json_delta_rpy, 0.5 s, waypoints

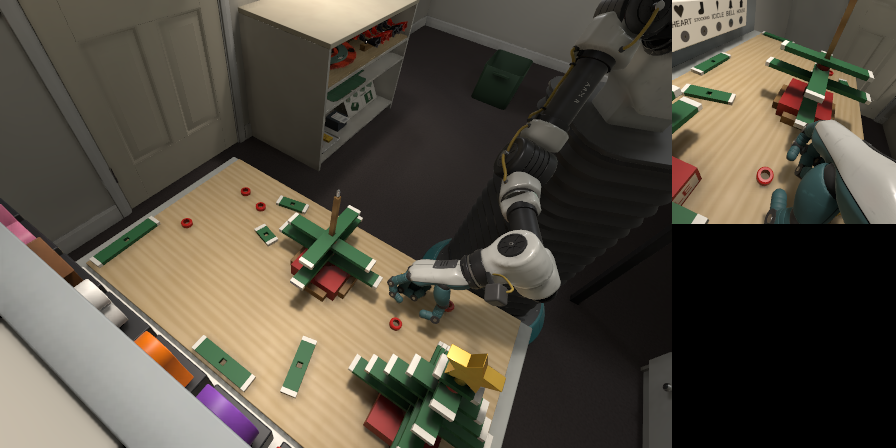R 506 -517 58, 33 -16 -93, -44 -90 0, 22, tips 17 22 107, 17 73 108, 6 44 74, -10 40 66, -21 39 60. Base. Camera 808 -686 637, -64 0 -77, -12 99 11

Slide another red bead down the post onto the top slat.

{"arm": {"position": {"x": 18.0, "y": -16.8, "z": -42.9}, "rotation": {"roll": -0.1, "pitch": -0.1, "yaw": 0.0}, "thumb": {"thumb_x": -0.1, "thumb_y": -0.6, "thumb_z": 0.0}, "index": {"index_x": -0.5, "index_y": -0.2, "index_z": -0.1}, "middle": {"middle_x": 0.0, "middle_y": 0.1, "middle_z": -0.7}, "ring": {"ring_x": -0.1, "ring_y": 0.0, "ring_z": -0.2}, "little": {"little_x": 0.4, "little_y": 0.1, "little_z": -0.3}}, "base": {"forward": -0.1, "left": -0.2, "turn_left": 0.0}}
